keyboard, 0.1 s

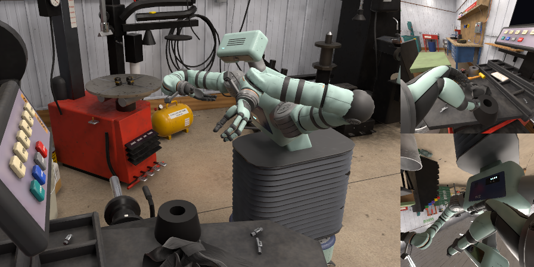R 16 451 1396, 31 -37 -88, 89 43 14, 81, tips 13 -10 103, 18 89 104, 3 90 105. L 59 395 898, -72 62 -30, -33 8 94, 44, tips 13 -13 105, 18 -70 105, 4 -69 105. Camera 1403, 0 41 91, 100 -1 0

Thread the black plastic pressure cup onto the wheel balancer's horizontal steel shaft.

R> a4 f2 s2 l3 L> a8 f15 s13 i1 e1 l3 x1 thumb 0 4 0 index 0 -2 -1
